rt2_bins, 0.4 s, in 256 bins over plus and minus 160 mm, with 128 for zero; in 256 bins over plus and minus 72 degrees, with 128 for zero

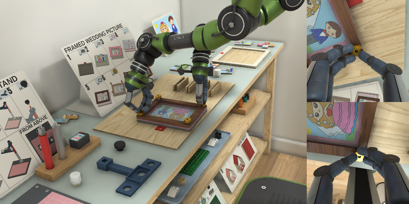R 343 109 56, 0 0 -100, 27 -96 0, 4, tips 0 -10 141, 12 7 144, -12 17 145. L 524 251 56, 1 0 -100, 41 91 0, 6, tips 0 9 141, 12 -17 145, -12 -11 145. Base. Camera -169 1282 684, 47 -77 -44, -87 -49 -8

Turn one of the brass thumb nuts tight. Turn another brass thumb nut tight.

0 130 129 132 128 128 128 248 128 116 133 128 138 132 128 138 131 131 127 131 128 128 128 255 128 143 135 128 116 133 128 116 132 128 128 128
